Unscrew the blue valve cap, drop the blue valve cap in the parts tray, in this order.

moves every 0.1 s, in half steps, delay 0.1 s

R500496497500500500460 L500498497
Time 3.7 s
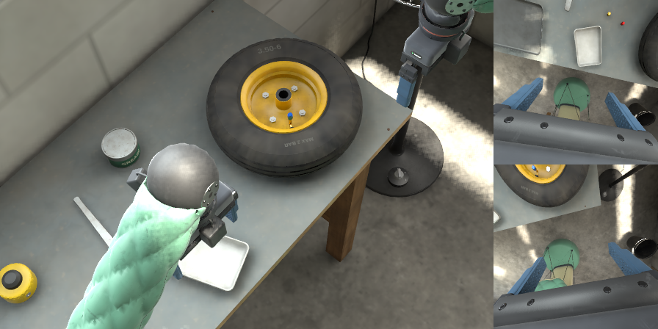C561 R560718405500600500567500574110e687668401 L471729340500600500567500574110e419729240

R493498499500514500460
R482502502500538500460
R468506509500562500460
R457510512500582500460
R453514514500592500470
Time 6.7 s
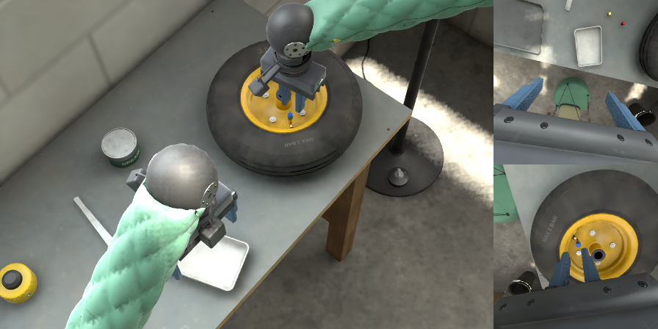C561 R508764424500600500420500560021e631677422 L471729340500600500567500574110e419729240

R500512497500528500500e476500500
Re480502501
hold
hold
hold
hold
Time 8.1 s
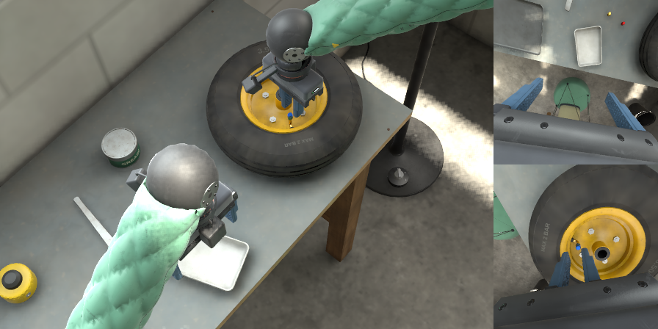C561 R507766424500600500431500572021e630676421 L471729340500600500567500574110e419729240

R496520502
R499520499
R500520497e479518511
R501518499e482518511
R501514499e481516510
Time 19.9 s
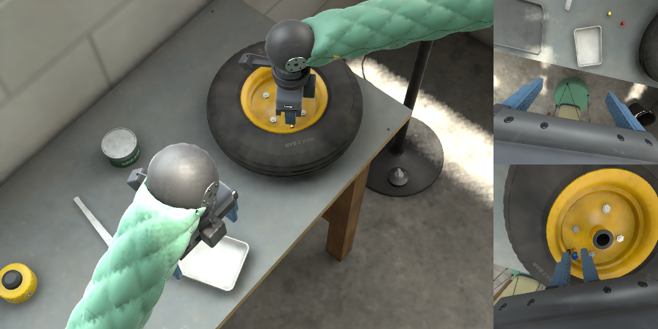C561 R507774425500600500512500599019e633712438 L471729340500600500567500574110e419729240

R498496496500600500500
R500498497500612500500e487488496
R501496499500616500500
R501498499500618500500e486486495
R500496497503616500500e486486495
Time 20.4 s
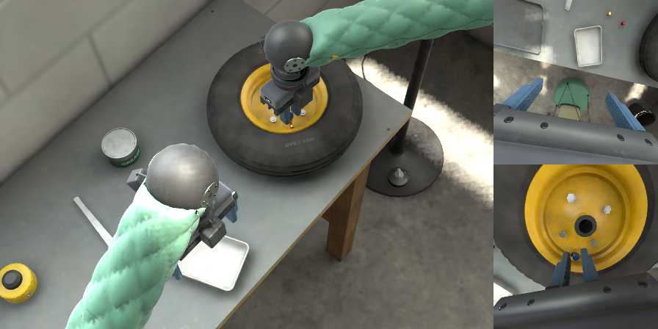C561 R506774425500600500574500567019e632708436 L471729340500600500567500574110e419729240

R501498496501614499500
R500496497500616500500e484484494
R500494497500614500500
R500496497500616500500e484484494
R500496497501616501500
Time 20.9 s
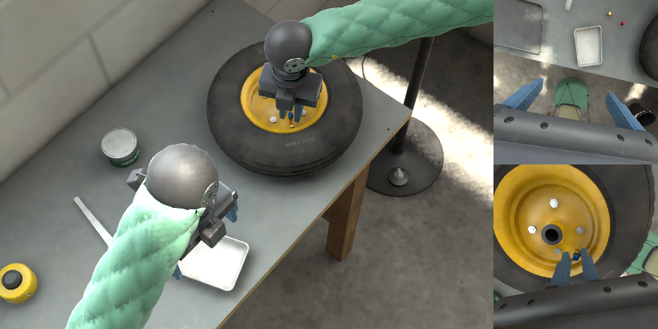C561 R507774425500600500592500460019e632702434 L471729340500600500567500574110e419729240

R503498497500616500500e483482492
R500496497500616500500e483482492
R500496497500614500500
R500496497501616499500e480476490
R500496497501616499500
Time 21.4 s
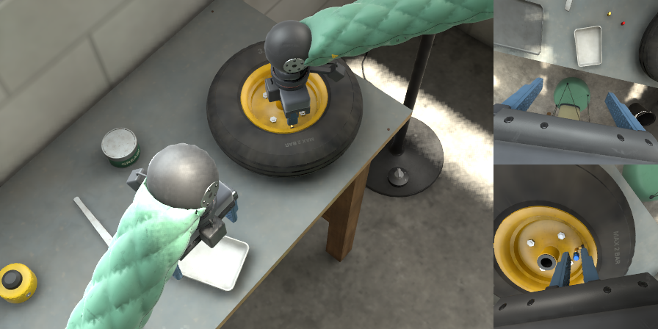C561 R506774425500600500512500401019e631695432 L471729340500600500567500574110e419729240

R501498499500612500500e481476488
R501496499501616501500e481474486
R501496499501616499500
R500496497500614500500e474472484
R500494497500614500500
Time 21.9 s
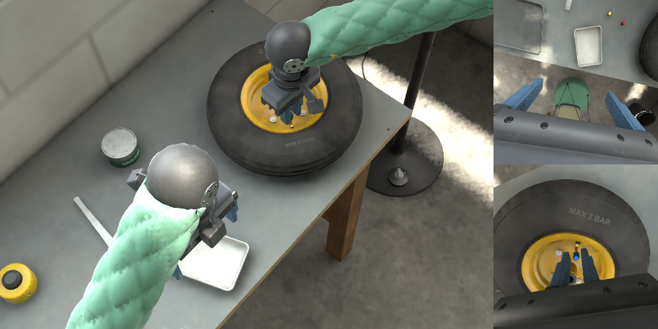C561 R507775425500600500420500440019e629687427 L471729340500600500567500574110e419729240

R501496496500616500500e473470482
R500496497501616499500
R500498497501594499500e472476483
R500496497500552500500
hold
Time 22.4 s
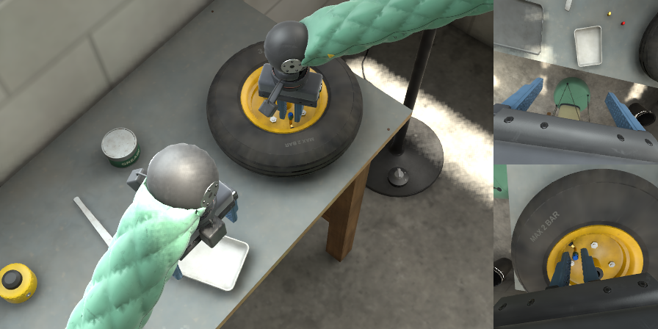C561 R506774425500600500406500534019e626677421 L471729340500600500567500574110e419729240

hold
R501496499
R501496499500500500481
hold
hold
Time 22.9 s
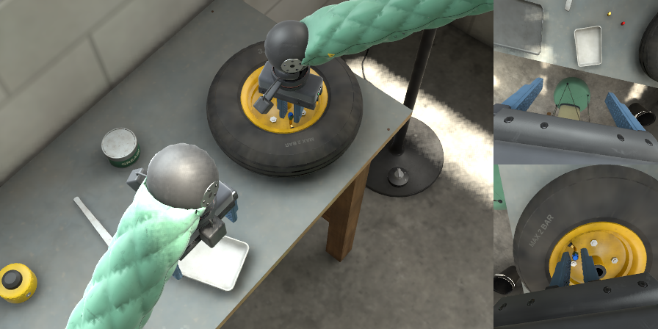C561 R506774425500600500408500540018e627677421 L471729340500600500567500574110e419729240

hold
R500496497501478499500
R500496497503434500500
R500496497501400501500e497544527
R500496497499388501500
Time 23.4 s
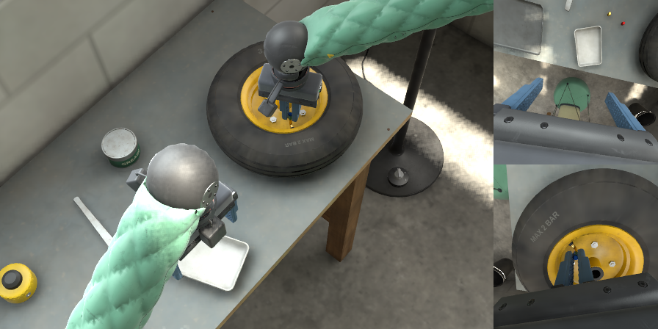C561 R507774425501600500402500520009e627678422 L471729340500600500567500574110e419729240

R500496497500384500500e496550529
R500496497500382500500
R501496496500384500500e493544523
R501496496499384501500
R503496497499386501500e493542520
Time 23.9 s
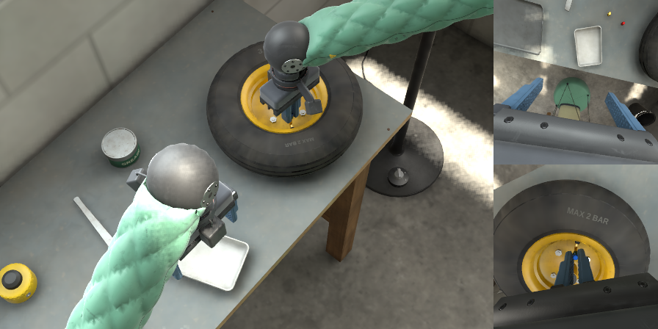C561 R506774425500600500433501426009e630688428 L471729340500600500567500574110e419729240

R503496497500386500500
R501496499500386500500e490540518
R501496499500384500500
R501496499500384500500e490536515
R501496499500386500500
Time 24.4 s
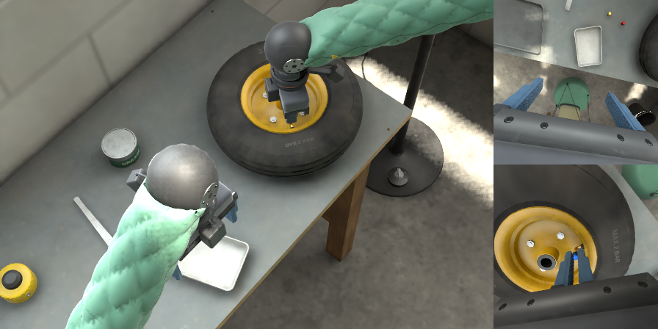C561 R506774425500600500530500405009e632697432 L471729340500600500567500574110e419729240

R501496499500386500500e488534513
R501496499500386500500
R501496501501386501500e488530511
R500496500501386501500
R500496500500384500500e488530511
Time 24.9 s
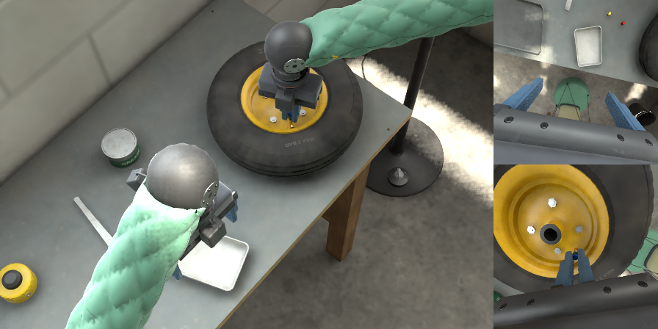C561 R506774425500600500597500477009e632704435 L471729340500600500567500574110e419729240

R500496500500382500500
R500496500501386501500e489528509
R500496500501386501500
R500496500501384501500e488526508
R500496500500384500500e485526508
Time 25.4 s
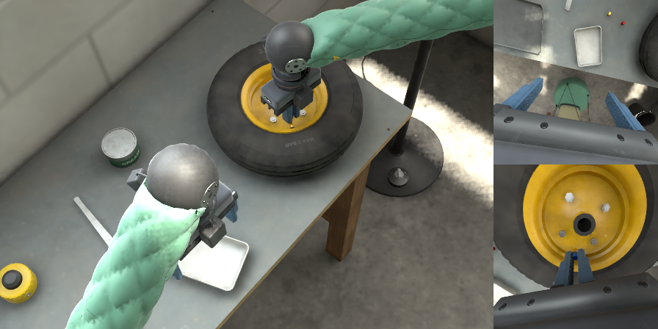C561 R507774425500600500569500573009e633709437 L471729340500600500567500574110e419729240

R499496499500404500500
R499496499501448501500
hold
hold
R499496499501500499510
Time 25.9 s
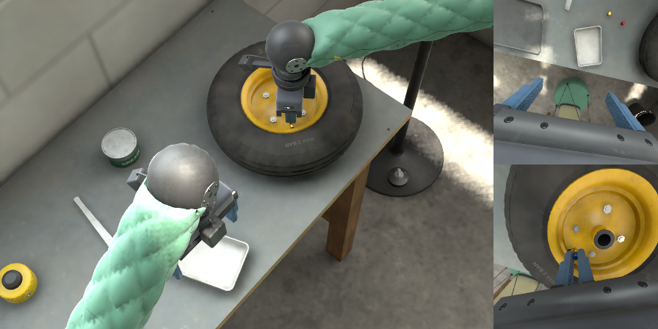C561 R507774425500600500511500599009e633712438 L471729340500600500567500574110e419729240

hold
hold
hold
R500496497500506500500
R500496497500544500500e489504501
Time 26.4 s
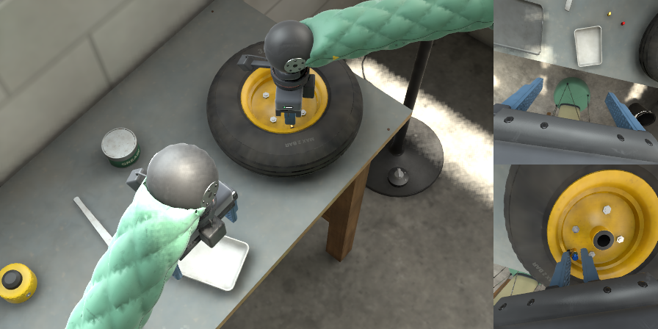C561 R507774425500600500510500599019e632712438 L471729340500600500567500574110e419729240

R500496497500586500500
R500496497500610500500e487490496
R501496496501616501500
R501498496500614500500e487488496
R501496499500614500500
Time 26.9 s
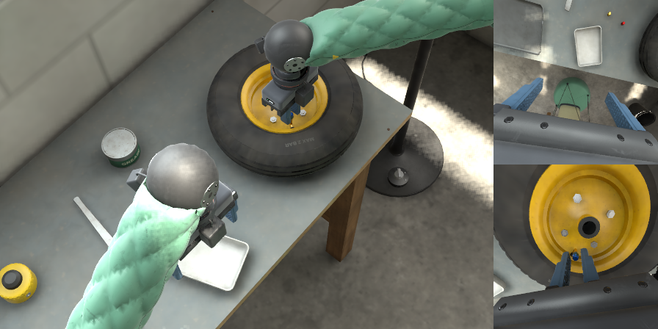C561 R506774425500600500566500575019e633709437 L471729340500600500567500574110e419729240

R500496500500616500500e486486495
R501496499500616500500e486486495
R501496496500614500500e486486495
R500496497501616499500
R500496497501614499500e483482492
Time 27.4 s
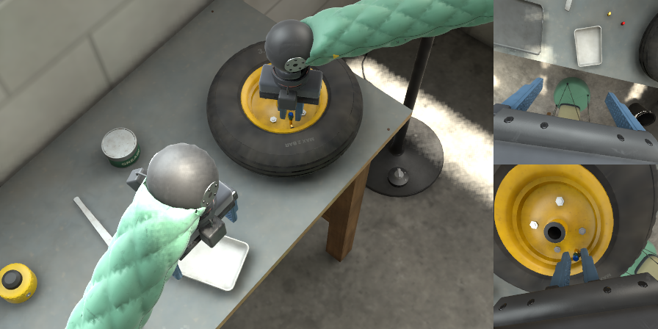C561 R507774425500600500596500471019e632703435 L471729340500600500567500574110e419729240

R500496497500616500500
R503498497500614500500e487484494
R501494499501616501500
R501496499500616500500e481478491
R500496497500616500500e480478490
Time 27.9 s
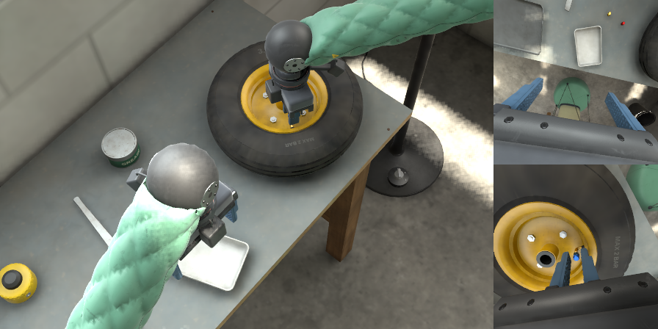C561 R507774425500600500524500403019e632696432 L471729340500600500567500574110e419729240

R500498497501614499500e478476488
R500496497501614499500e479474487
R500496497500614500500
R500496497500616500500e478472486
R500496497500616500500
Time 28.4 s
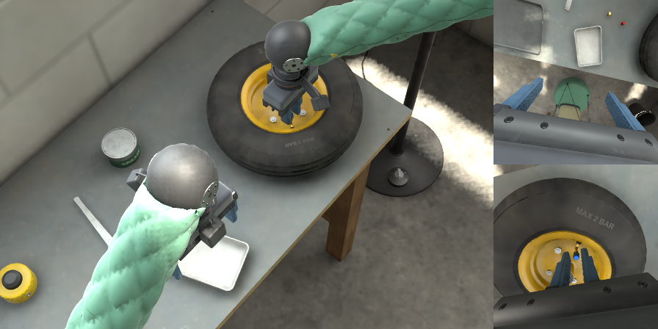C561 R507774425500600500428500430019e630688428 L471729340500600500567500574110e419729240

R501496499501614499500e475470483
R501496499501614499500
R500496497501610499500e472468480
R500494497500572500500
R503496497500530500500
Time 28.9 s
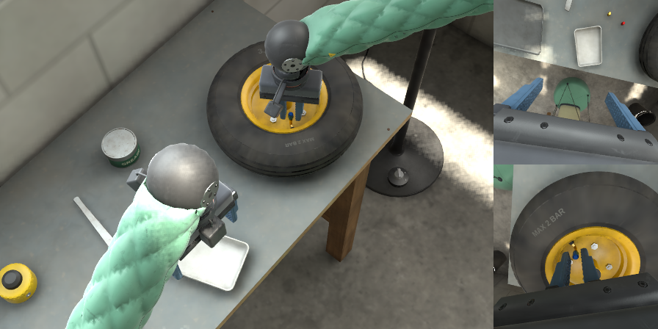C561 R507774425500600500403500526019e627678423 L471729340500600500567500574110e419729240

hold
R501498499
R500496497500498500481
R500496497
hold
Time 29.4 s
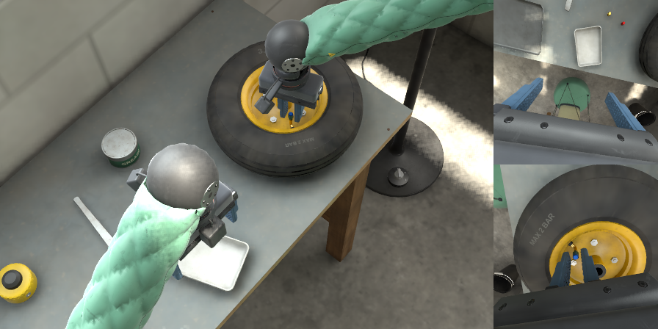C561 R507774425500600500408500538018e627677422 L471729340500600500567500574110e419729240

hold
R501496499500496500500
R501496499500460500500
R501496499501416501500e496540523
R501496499501390501500
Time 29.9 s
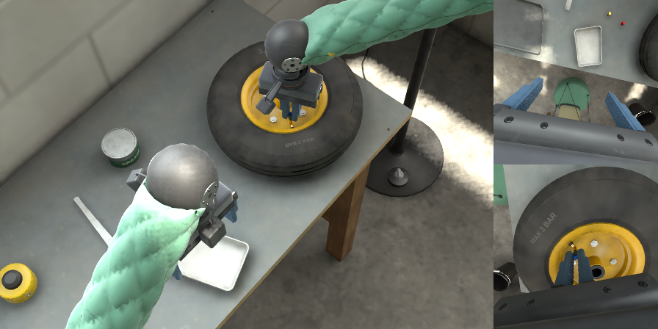C561 R507774425500600500404500528009e627678422 L471729340500600500567500574110e419729240

R501496499500384500500e496550529
R503496497500386500500
R503496497500384500500e494546524
R503496497500386500500
R503496497500386500500e491540519
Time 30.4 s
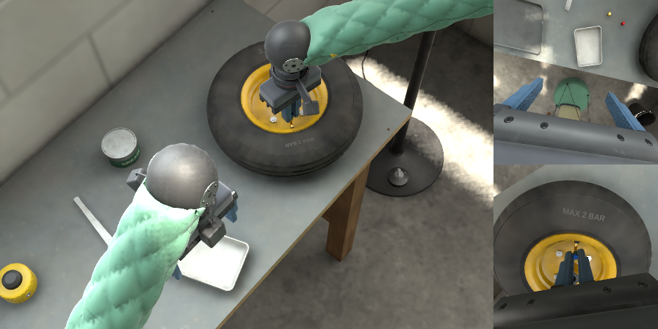C561 R506774425500600500427500432009e630688428 L471729340500600500567500574110e419728240

R503496497500384500500
R503496500500386500500e490540518
R503496500500388500500
R503496500500386500500e490536515
R503496500501386499500
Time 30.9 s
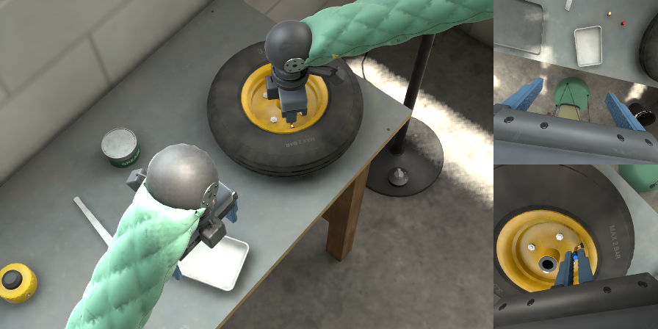C561 R506774425500600500521500402009e632697432 L471729340500600500567500574110e419729240

R503496500501384499500e488534513
R501496501501386501500
R501496501500384500500e489532512
R501496501500384500500
R501496501501386501500e486526509
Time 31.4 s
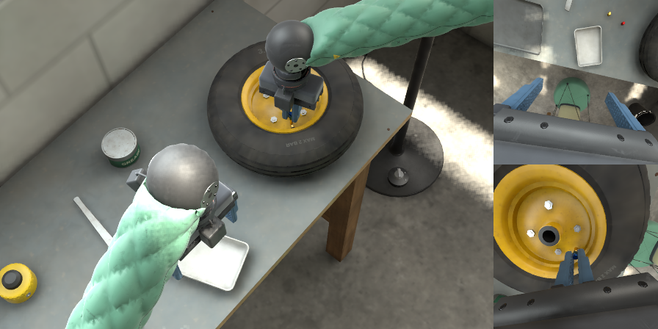C561 R507774425500600499595500469009e633704435 L471729340500600500567500574110e419729240

R500496503501386501500e489528509
R500496503501386501500
R499496501501386501500e485526508
R499496501501386501500
R499496501501388501500e485526508
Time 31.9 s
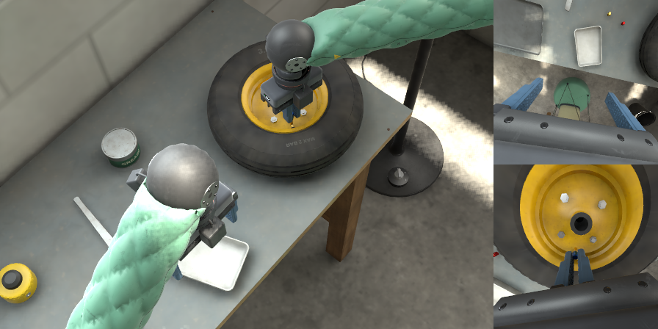C561 R507774425500600499581501559009e633709437 L471729340500600500567500574110e419729240

R499496501501392501500
R497496500501426501500
R497496500501470501500
hold
hold
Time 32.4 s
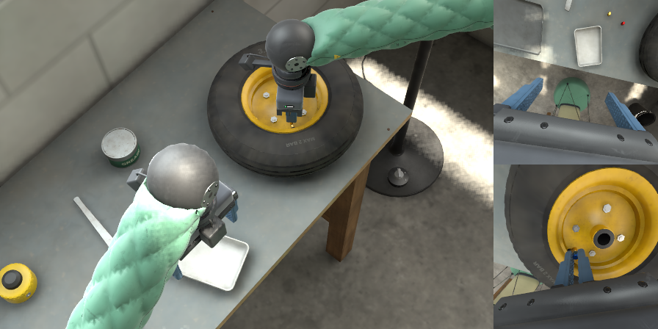C561 R507774425500600499511501599009e633712438 L471729340500600500567500574110e419729240

R497496500503500500510
hold
hold
hold
R501496496501506501500
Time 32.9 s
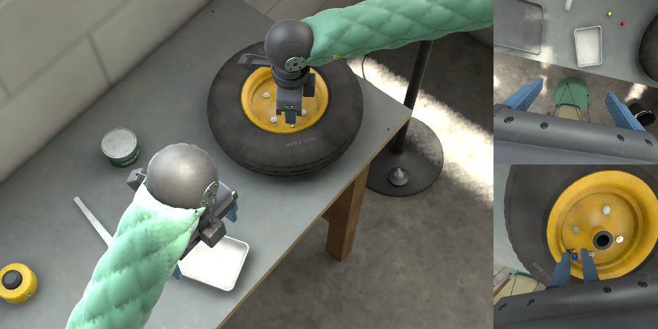C561 R507774425501600500510500600019e633712438 L471729340500600500567500574110e419729240

R501496496500542500500e489504501
R501496496500586500500
R500496497500610500500e487488496
R500496497500614500500e489490498
R500498497500616500500
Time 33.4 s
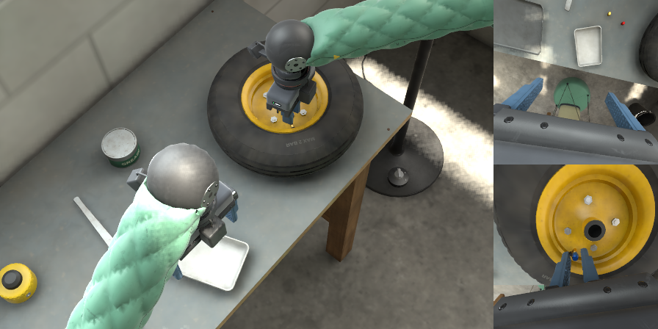C561 R507774425500600500557500582019e633710437 L471729340500600500567500574110e419729240

R500498497500614500500e486486495
R500494497500616500500
R501496499500614500500e486488495
R500496497501616499500
R503498497501616499500e483486495
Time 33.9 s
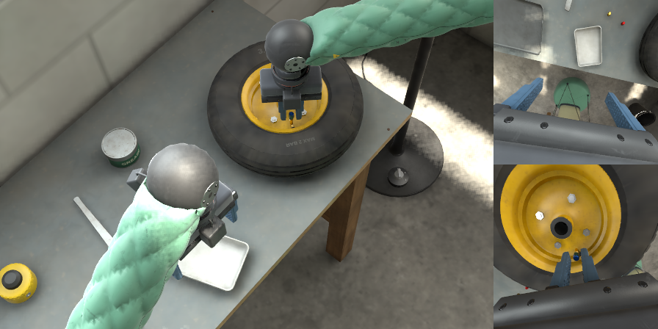C561 R507774425500600500600500492019e633705435 L471729340500600500567500574110e419729240

R500496497501614501500
R500496497501614501500e484484494
R500496497500616500500
R500496497500614500500e481480491
R500496497500614500500
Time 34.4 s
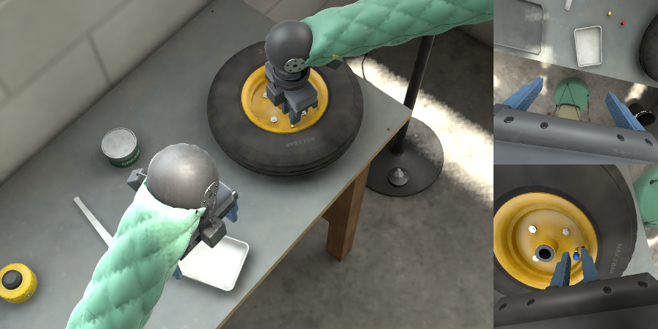C561 R507774425500600500543500410019e632698433 L471729340500600500567500574110e419729240

R501496496500616500500e480478490
R500496497500614500500
R501498499501614499500e480478490
R501496499501612499500
R500496497500614500500e478474486
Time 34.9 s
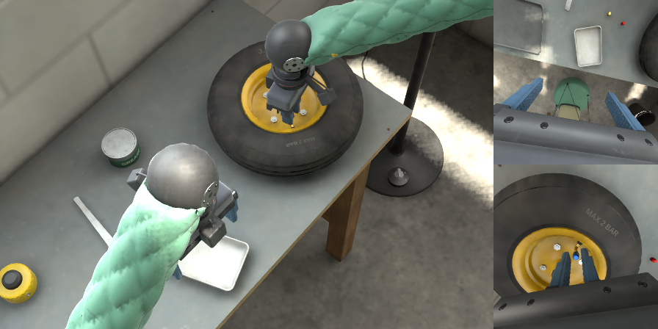C561 R507774425500600500444500417019e631691430 L471729340500600500567500574110e419729240

R500494497500616500500
R500496497500616500500e475470483
R500496497501614499500e472470483
R501498499501608499500
R501498499500574500500
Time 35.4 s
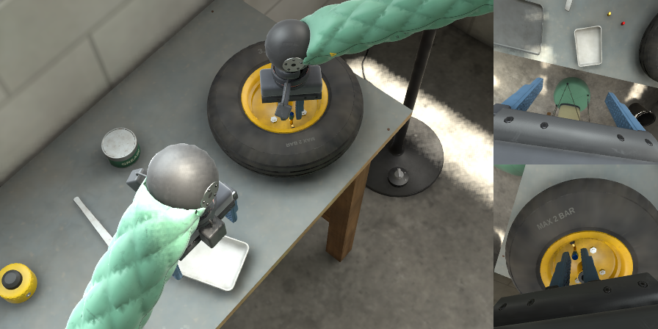C561 R507774425500600500400500506019e628681424 L471729340500600500567500574110e419729240

R500496497500530500500
hold
R501496499
R503496497500500500481
hold
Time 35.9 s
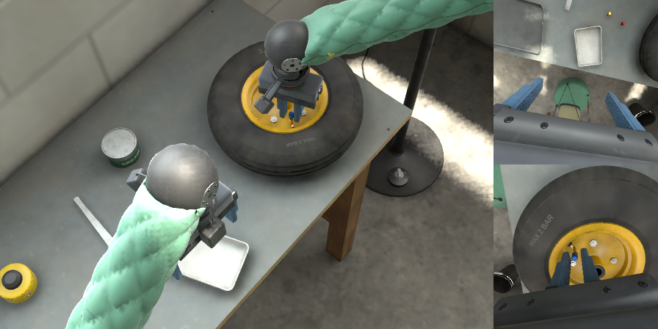C561 R507774425500600500408500538019e627677422 L471729340500600500567500574110e419729240

hold
hold
R499496499501494501500e488514508
R499496499501458501500e491528516
R499496499500414500500
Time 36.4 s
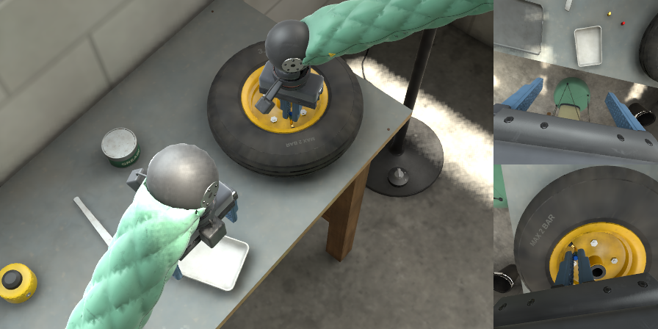C561 R507774425500600500407500537009e627678422 L471729340500600500567500574110e419729240

R499496499500390500500e494546527
R499496499501384501500
R500496497500382503500e499548526
R500496497501384501500
R501496499500384500500e496546523
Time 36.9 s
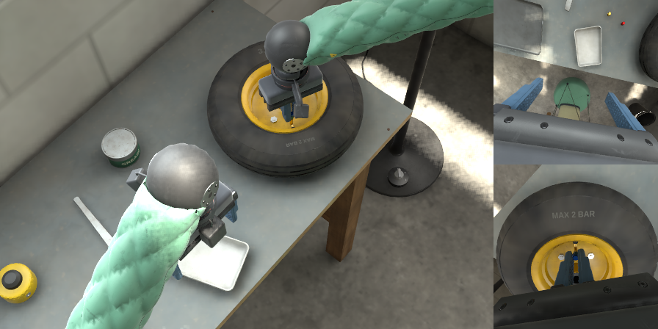C561 R507774425500600500414500450009e630687427 L471729340500600500567500574110e419729240

R500496497500382500500
R501496499499384501500e493544520
R501496499499386501500
R501496499500384500500e491536516
R500496500501386501500
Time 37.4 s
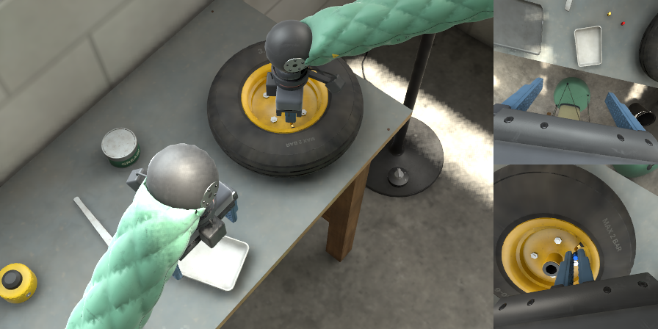C561 R507774425500600500490500401009e632696432 L471729340500600500567500574110e419729240

R500496500500384500500e488534513
R500496500500384500500
R500496500501384501500e489532512
R500496500501384501500
R500496500500386500500e488530511
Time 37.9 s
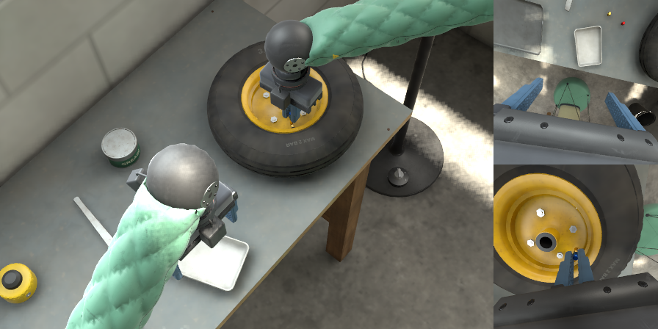C561 R507774425500600500587500450009e632703435 L471729340500600500567500574110e419729240

R500496500500386500500
R500496500501386501500e489528509
R500496500501386501500
R500496500500384500500e486528509
R500496500500386500500
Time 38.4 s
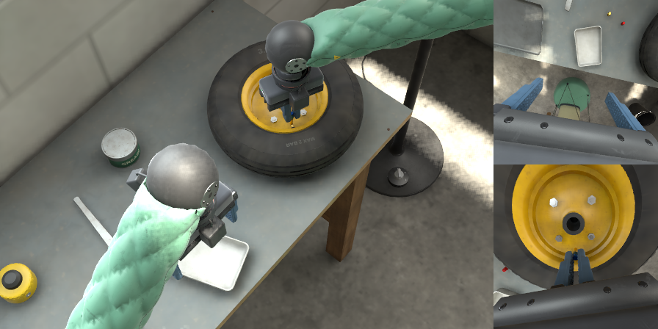C561 R507774425500600500592500540009e633708437 L471729340500600500567500574110e419729240

R500496500501384501500e488526508
R499496499501390501500
R499496499500428500500
R499496499500472500500
Re486514504
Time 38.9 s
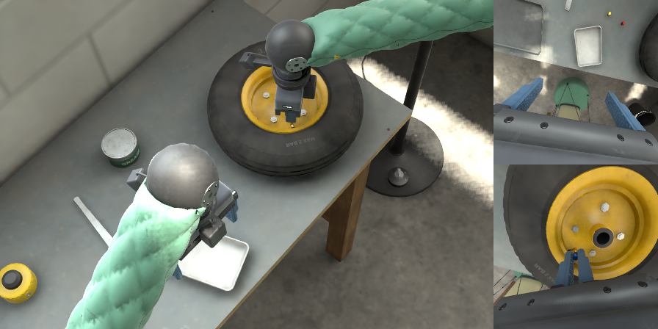C561 R507774425500600499513500599009e633712438 L471729340500600500567500574110e419729240

hold
hold
R499496499501502501510
hold
hold
